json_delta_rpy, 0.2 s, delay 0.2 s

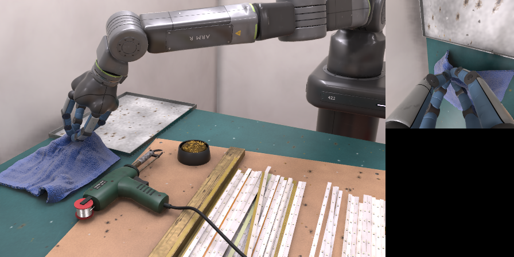R 614 -469 63, 6 -54 -84, 64 67 -38, 5, tips 0 -5 149, 11 1 150, -2 16 149, -9 1 149. Camera 1301 165 472, -81 -42 -41, -46 89 -1

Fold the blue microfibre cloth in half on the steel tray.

{"arm": {"position": {"x": 0.0, "y": -0.3, "z": 9.9}, "rotation": {"roll": -0.1, "pitch": 0.5, "yaw": 0.0}, "grip": 0.00, "thumb": {"thumb_x": 0.0, "thumb_y": 2.1, "thumb_z": -1.6}, "index": {"index_x": -1.8, "index_y": 0.1, "index_z": -3.7}, "middle": {"middle_x": -0.1, "middle_y": -3.3, "middle_z": -1.4}, "ring": {"ring_x": 3.8, "ring_y": -0.1, "ring_z": -2.0}}}
